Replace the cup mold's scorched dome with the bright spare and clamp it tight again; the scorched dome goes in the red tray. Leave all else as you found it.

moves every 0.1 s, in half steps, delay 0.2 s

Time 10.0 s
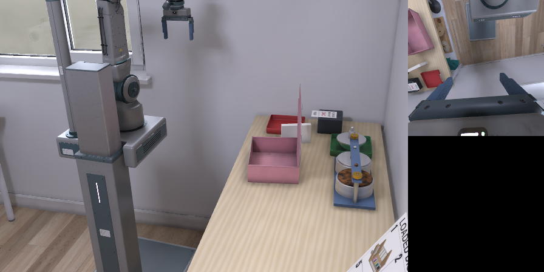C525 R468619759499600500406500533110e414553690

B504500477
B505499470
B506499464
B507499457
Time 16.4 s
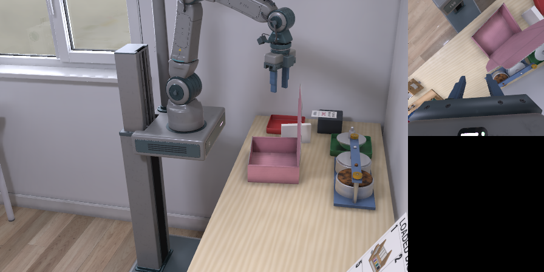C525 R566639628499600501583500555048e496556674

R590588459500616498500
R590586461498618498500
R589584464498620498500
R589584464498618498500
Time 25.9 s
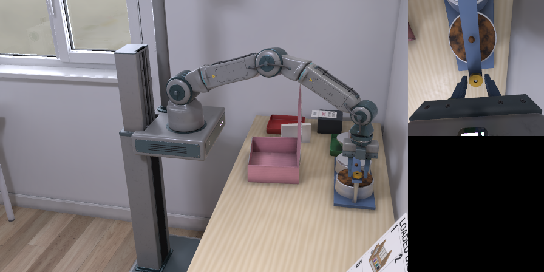C525 R626706602500600499590500455040e558616649

R500498500500624498500
R500500500500622498500
R500500500500622498500
R500500502500622498500
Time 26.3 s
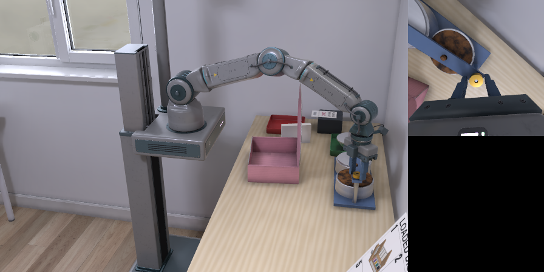C525 R626706602500600500525500403040e560617653

R498500500500616498500
R500500500500576500500
R500500500500532500500
hold
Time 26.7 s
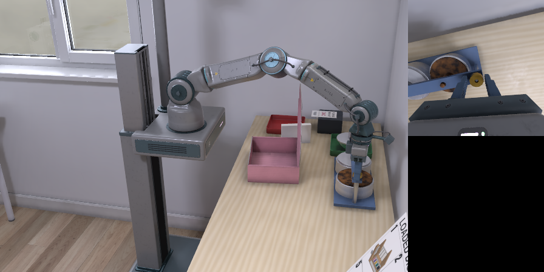C525 R626706602500600500448500415040e562619656

R500500500
hold
R500500498500492500478
R500500498500480500500
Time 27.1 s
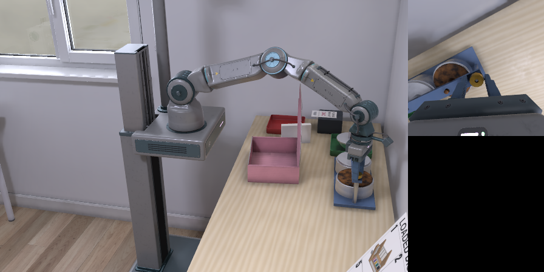C525 R626706602500600500443500418040e562619656

R500500500502452500500
R500500500500416500500
R500500500500388502500
R500500500500378502500
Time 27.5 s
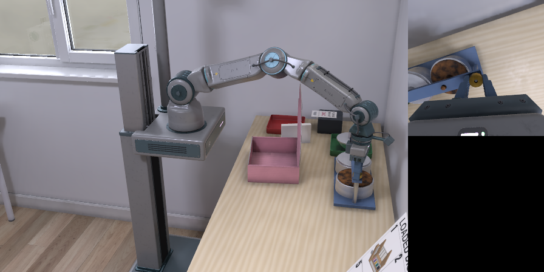C525 R626706602500600500471500404029e561618654

R500500500500378502500
R500500500500378502500
R500500500500376502500
R500500500500376502500
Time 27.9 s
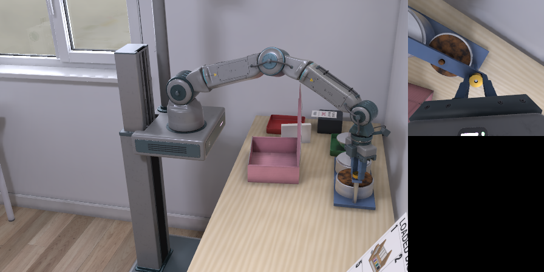C525 R626706602500600500552500415029e559616651

R500500498500376502500e484494473
R500500498500378502500
R500500498500378502500
R500500498500378502500
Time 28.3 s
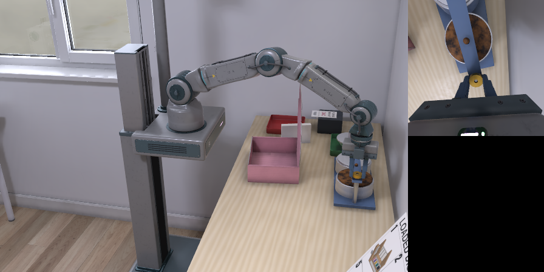C525 R626706602501600500599499483029e556615646

R500500498500376502500
R500500498498376502500
R500500498498376502500
R500500498498378502500
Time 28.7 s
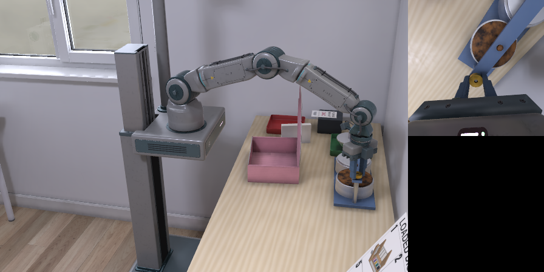C525 R626705602501600500577499563029e554614641

R500500500498378502500
R500500500498378502500
R500500500498376502500
R500500500498376502500
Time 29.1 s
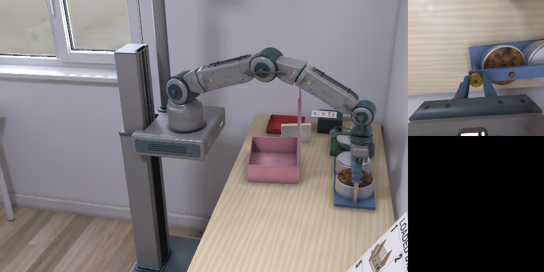C525 R626705602500600501504499600029e552615637

R500500500498376500500
R500502500498378500500
R500502500498378500500
R500502500498376500500
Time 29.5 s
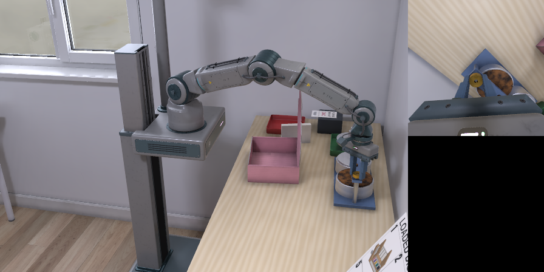C525 R626705602500600500428500569029e550616633

R500502500500376502500
R500502500500376502500
R500502500500378502500
R500502500500378502500
